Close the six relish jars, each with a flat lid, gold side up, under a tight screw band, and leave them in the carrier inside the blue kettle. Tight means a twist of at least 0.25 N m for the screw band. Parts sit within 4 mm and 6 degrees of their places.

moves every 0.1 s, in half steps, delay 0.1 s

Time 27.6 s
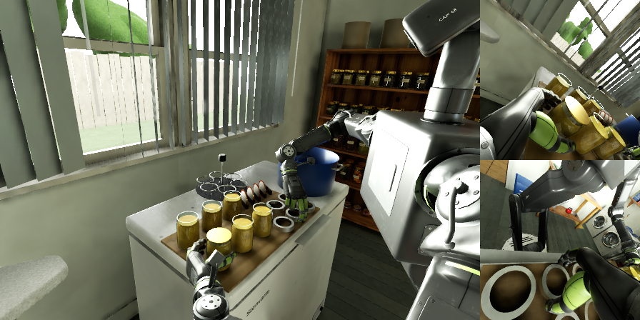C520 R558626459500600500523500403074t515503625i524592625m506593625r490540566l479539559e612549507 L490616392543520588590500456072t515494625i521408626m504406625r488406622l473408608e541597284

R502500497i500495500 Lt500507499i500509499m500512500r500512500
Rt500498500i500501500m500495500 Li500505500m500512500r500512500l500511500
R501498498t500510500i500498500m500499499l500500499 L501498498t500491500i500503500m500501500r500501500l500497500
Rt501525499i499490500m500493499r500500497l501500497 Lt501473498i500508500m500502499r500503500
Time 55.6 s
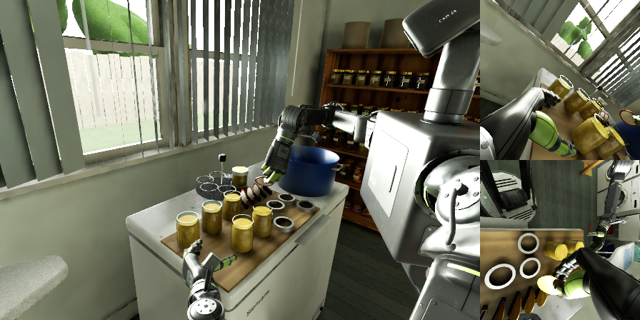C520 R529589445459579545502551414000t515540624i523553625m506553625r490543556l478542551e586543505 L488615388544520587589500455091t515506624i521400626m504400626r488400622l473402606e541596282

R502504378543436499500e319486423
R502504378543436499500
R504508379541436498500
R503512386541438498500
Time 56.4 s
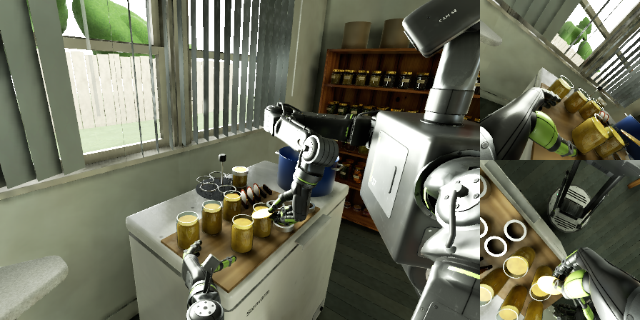C520 R527594403426557536551582474000t515540624i523553625m506553625r490543556l478542551e535540463 L488615387544520587589500455091t515506624i521400626m504400626r488400622l473402606e541596282

R504506501500498500500
hold
hold
hold
hold
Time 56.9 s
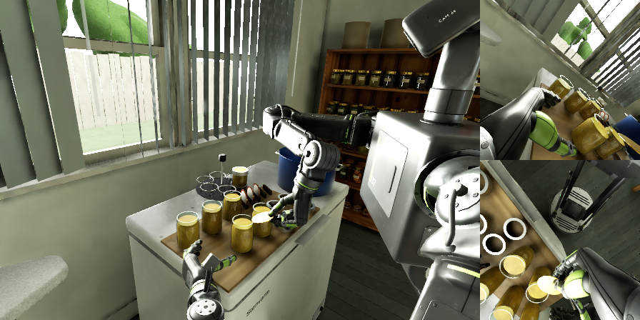C520 R528596403426557535552582476000t515540624i523553625m506553625r490543556l478542551e534541460 L488615387544520587589500455091t515506624i521400626m504400626r488400622l473402606e541596282

R502498501
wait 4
R503498502
R504500505
hold
hold
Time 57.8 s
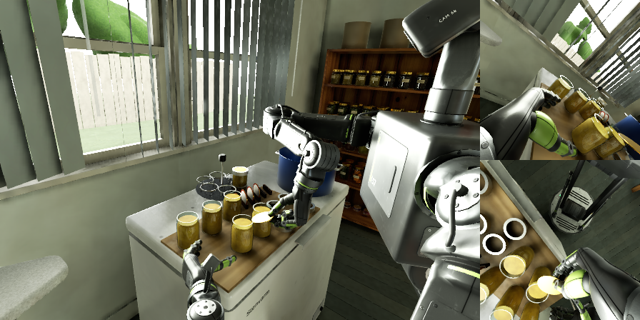C520 R528596403426557535552582476000t515540624i523553625m506553625r490543556l478542551e534541461 L488615387544520587589500455091t515506624i521400626m504400626r488400622l473402606e541596282

hold
R484496508500500497500
R465496517499500492500
R452496525497498488500
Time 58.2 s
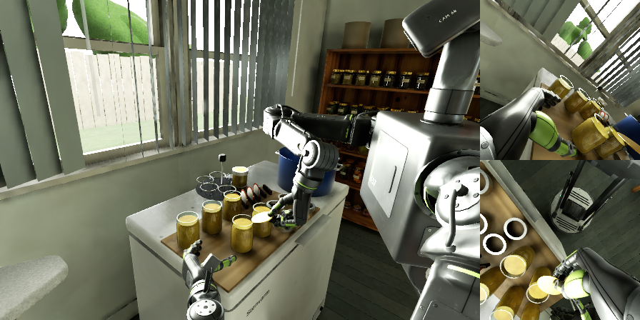C520 R525596404427558535553581476000t515540624i523553625m506553625r490543556l478542551e536540464 L488615387544520587589500455091t515506624i521400626m504400626r488400622l473402606e541596282

R447498528497498488500
R454502526
R467508518500500497500
R483510510
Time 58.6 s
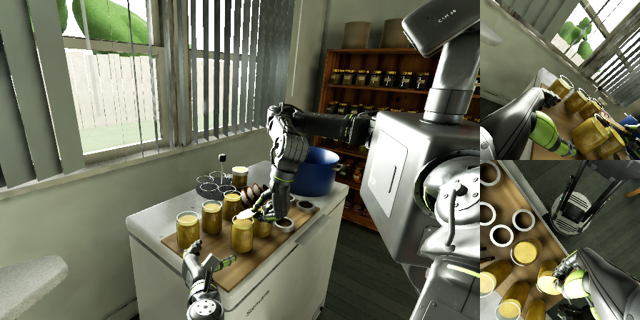C520 R514597410431564533559577475000t515540624i523553625m506553625r490543556l478542551e539541470 L488615387544520587589500455091t515506624i521400626m504400626r488400622l473402606e541596282

R495508504
hold
Rt501508497i499495498m500496498
Rt500503499i500498499m500499499
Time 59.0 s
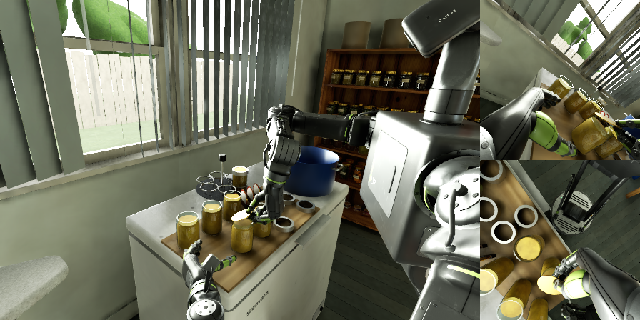C520 R513598411431564533559577475000t515540624i523553625m506553625r490543556l478542551e539542470 L488615387544520587589500455091t515506624i521400626m504400626r488400622l473402606e541596282

Rt500499500i500501500m500501500
Rt500497500i500504500m500503500
Rt500495500i500505500m500505500
Rt500493500i500507500m500507500r500498504l500498504
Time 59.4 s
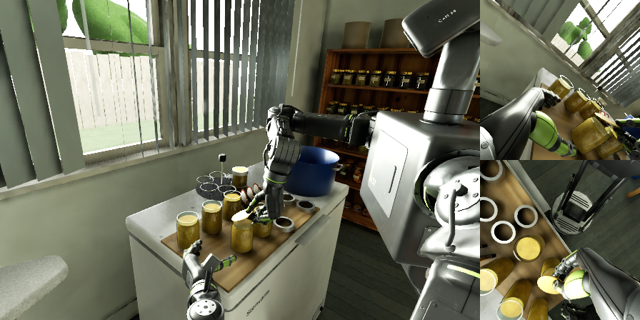C520 R513598411431564533559577475001t515538624i523555625m506555625r490543556l478542551e539542470 L488615387544520587589500455091t515506624i521400626m504400626r488400622l473402606e541596282

Rt500495500l500499503
Ri500503500m500503500r500498507l501498506
Rr500500504
Rr500500504l500500503
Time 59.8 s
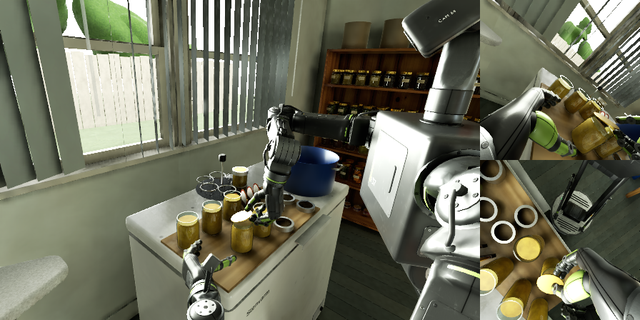C520 R513598411431564533559577475014t515532624i524561625m506562625r490541561l478540556e539542470 L488615387544520587589500455091t515506624i521400626m504400626r488400622l473402606e541596282

Rr500500502l500500502
Rr500500502l500500502
Rr500500502
hold
R506500499r500499501
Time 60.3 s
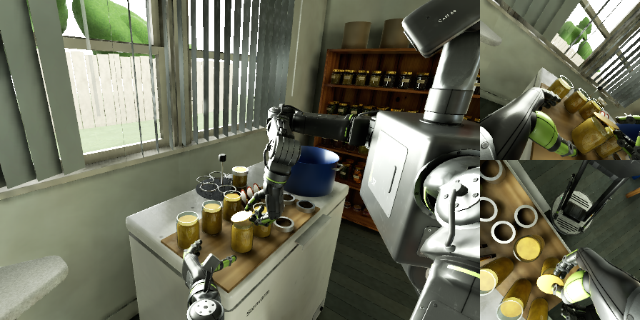C520 R513598411431564533559577475014t515532624i524561625m506562625r490541565l478539559e539542470 L488615387544520587589500455091t515506624i521400626m504400626r488400622l473402606e541596282

R508500499
R514500495
R519500494t500495500i500505500m500505500
R526496494498500499500
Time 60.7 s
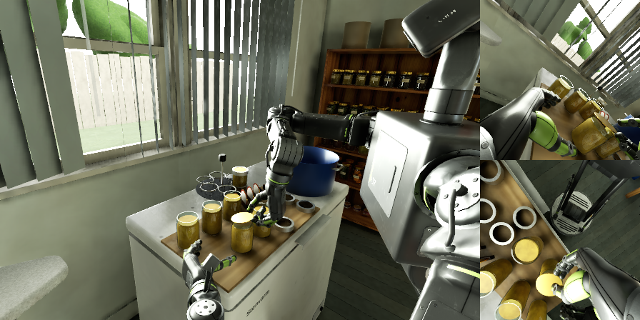C520 R515599410431564533559577475016t515532624i524562625m506562625r490540566l478539559e539542469 L488615387544520587589500455091t515506624i521400626m504400626r488400622l473402606e541596282

R529488501495502496500t500494500i500506500m500506500
R532472528490508490500t500485500i500515500m500515500
R534456562486514482500t500494500i500505500m500505500
R534450589481518479500t500485500i500514500m500514500
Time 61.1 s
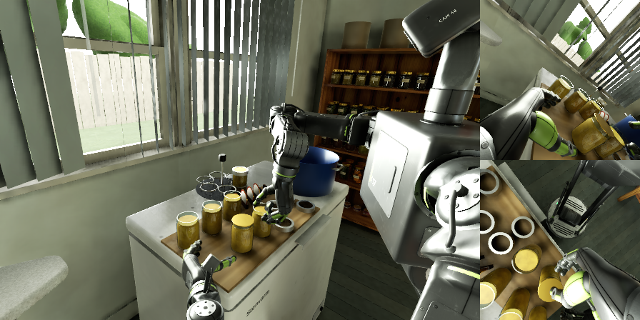C520 R522593415438572532563570467040t515520624i524575625m506575625r490540566l478539559e545540478 L488615387544520587589500455091t515506624i521400626m504400626r488400622l473402606e541596282

R535454605477522474500t500496500i500503500m500503500
R535468615476522472500t500485500i500515500m500515500e622496594
R534482616476522472500t500483500i500517500m500517500e629502581
R534496616476524472500
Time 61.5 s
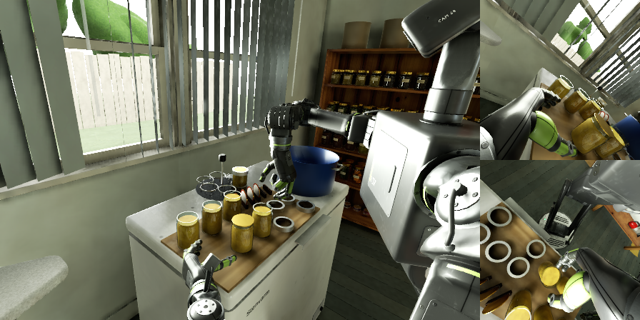C520 R530587439459587526568549445067t515506625i524588626m506588626r490540566l478539559e570539499 L488615388544520587589500455091t515506624i521400626m504400626r488400622l473402606e541596282

R534512613476522472500
R529538600477522474500
R524564586478522472500 L502498501500502500500
R521584577478522472500 L511498513500510500500
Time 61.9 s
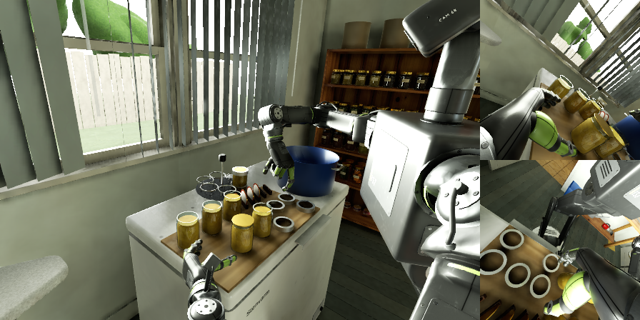C520 R537596461482597513565522427084t515497624i524596626m506596626r490540566l478539559e591544506 L488615388545520587589500454091t515506624i521400626m504400626r488400622l473402606e541596282

R518592567479520475500 L518498526500520500500
R514580552482516480500 L525498538500526500500
R511562535488512486500 L526496539499526502500
R507536517495508494500 L521498525499516502500
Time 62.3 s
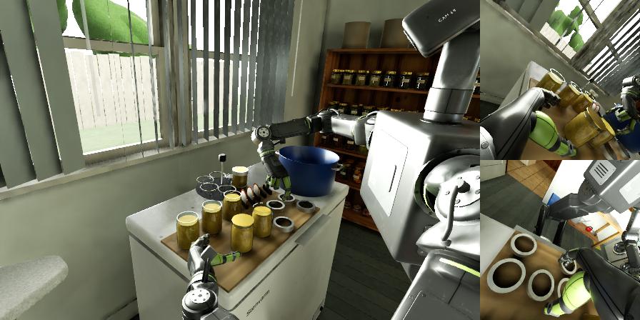C520 R541614473499600500557501418084t515497624i524596626m506596626r490540566l478539559e594549506 L493615395559521578580500440091t515506624i521400626m504400626r488400622l473402606e536596289

R503514502 L511498508
R502502497
L501498498
hold
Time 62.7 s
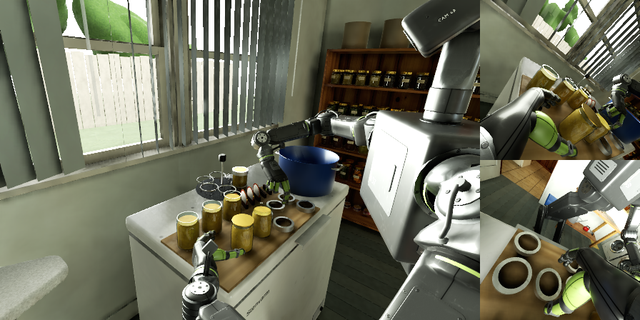C520 R541616474499600500556500417084t515497624i524596626m506596626r490540566l478539559e594550506 L495615396561521577578500438091t515506624i521400626m504400626r488400622l473402606e536596290

hold
hold
hold
L502496497
hold
